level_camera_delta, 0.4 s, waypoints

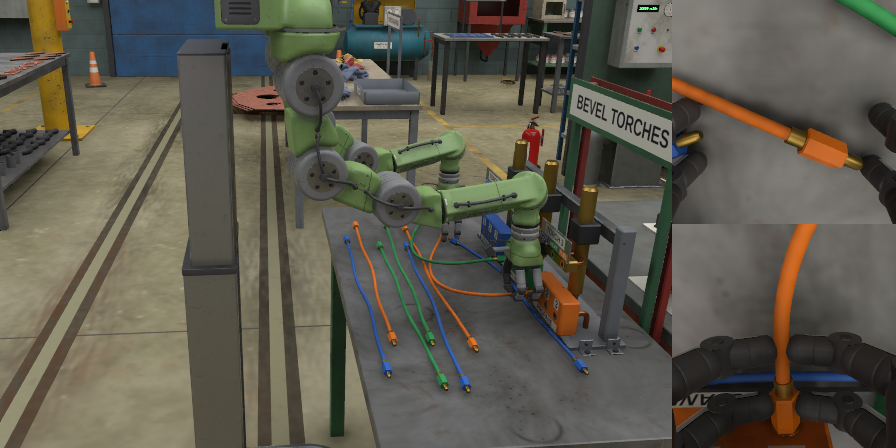R 426 698 1377, 4 100 0, -11 0 99, 3, tips 19 -10 130, 18 9 131, -18 13 130, -18 -13 131. L 331 724 1862, 0 100 0, -10 0 100, 100, tips 18 58 147, 18 -58 146, -18 -58 147, -18 58 146. Base. Camera 738, 0 36 93, 100 -1 0

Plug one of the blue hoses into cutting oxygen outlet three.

R497499500500500500497t500516489i500475481m500476484r500524483 L500492499500500500482t500489500i500512500m500511500r500488500 B500500500
